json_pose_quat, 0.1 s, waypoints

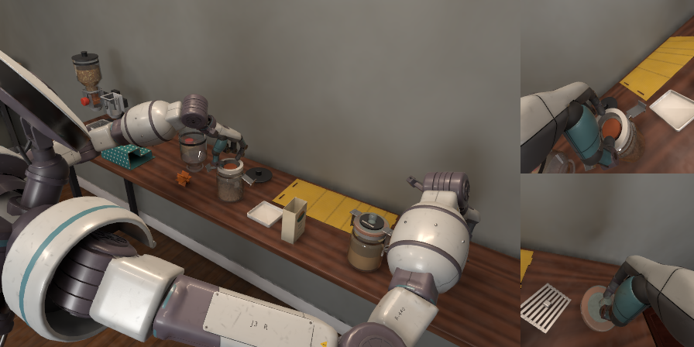R 790 -714 135, -1 0 -100, 83 -56 0, 6, tips 20 38 153, 25 73 155, 9 55 80. L 784 32 147, 0 0 -100, -97 25 0, 33, tips 23 -22 136, 24 -95 139, 9 -56 80. Base. Camera -145 -691 834, 72 46 -53, 55 -84 2
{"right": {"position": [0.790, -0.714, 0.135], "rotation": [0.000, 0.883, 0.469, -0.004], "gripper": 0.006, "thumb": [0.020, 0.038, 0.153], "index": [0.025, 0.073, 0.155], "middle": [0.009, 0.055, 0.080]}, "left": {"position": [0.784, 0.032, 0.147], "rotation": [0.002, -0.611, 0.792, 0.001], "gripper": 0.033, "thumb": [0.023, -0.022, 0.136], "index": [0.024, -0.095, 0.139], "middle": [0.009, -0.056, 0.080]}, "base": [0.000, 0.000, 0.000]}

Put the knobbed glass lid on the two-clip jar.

{"right": {"position": [0.790, -0.665, 0.197], "rotation": [-0.005, 0.868, 0.496, -0.005], "gripper": 0.000, "thumb": [0.024, 0.060, 0.146], "index": [0.028, 0.051, 0.146], "middle": [0.009, 0.055, 0.079]}, "left": {"position": [0.782, 0.040, 0.188], "rotation": [0.001, -0.615, 0.788, 0.001], "thumb": [0.023, -0.021, 0.138], "index": [0.023, -0.096, 0.140], "middle": [0.009, -0.055, 0.090]}, "base": [-0.001, 0.000, 0.000]}
